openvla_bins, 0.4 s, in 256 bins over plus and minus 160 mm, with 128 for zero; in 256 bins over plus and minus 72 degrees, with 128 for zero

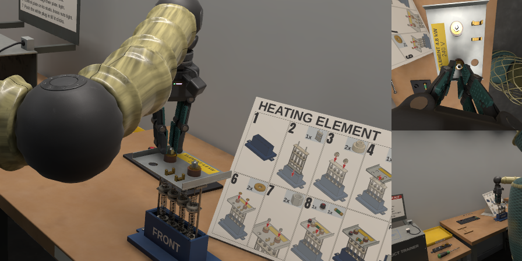R -51 18 1212, -9 93 35, -94 3 -33, 16. Camera 646, 9 -94 -34

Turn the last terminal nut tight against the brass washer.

121 130 122 134 69 106 37
